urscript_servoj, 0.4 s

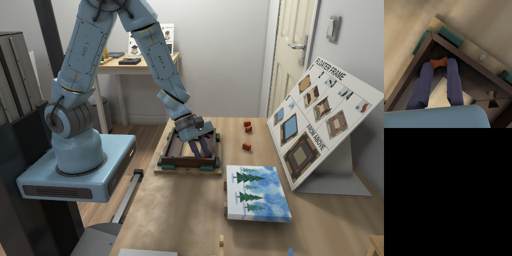R joints 18 26 28 140 -115 47 -46, 467 -48 838, 42 -42 -80, -70 -71 1, 22. Torso joints 424. Camera 525 -696 1249, -11 89 -44, 99 11 -3
servoj([0.3125, 0.4580, 0.4953, 2.4380, -2.0106, 0.8233, -0.7996])
rq_move(176)
set_torso([0.424])

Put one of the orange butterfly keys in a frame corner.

servoj([0.3118, 0.4587, 0.4948, 2.4391, -2.0137, 0.8243, -0.7964])
rq_move(123)
